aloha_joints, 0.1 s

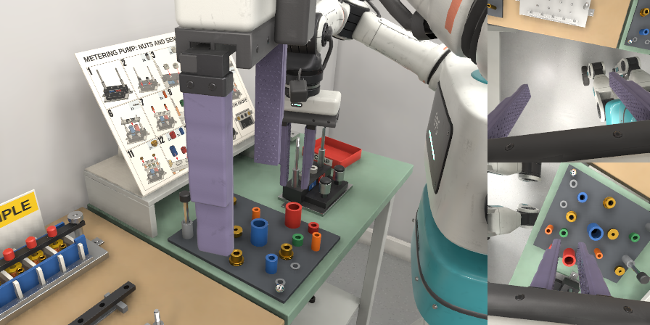R joints 110 24 -89 111 -69 92 -2, 353 -53 162, -1 0 -100, 100 0 -1, 27. L joints 162 55 -121 97 -48 115 -139, 330 320 366, 0 0 -100, 0 -100 0, 128. Torso joints 330. Base. Camera 240 609 549, 27 -84 -47, -95 -31 0
[2.827, 0.952, -2.120, 1.702, -0.829, 2.007, -2.424, 1.00, 1.921, 0.425, -1.556, 1.943, -1.208, 1.607, -0.043, 0.21, 0.330, 0.000, 0.000, 0.000]

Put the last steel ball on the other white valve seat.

[2.828, 0.949, -2.119, 1.694, -0.826, 2.012, -2.426, 1.00, 1.893, 0.283, -1.589, 1.889, -1.255, 1.539, -0.040, 0.21, 0.328, 0.000, 0.000, 0.000]
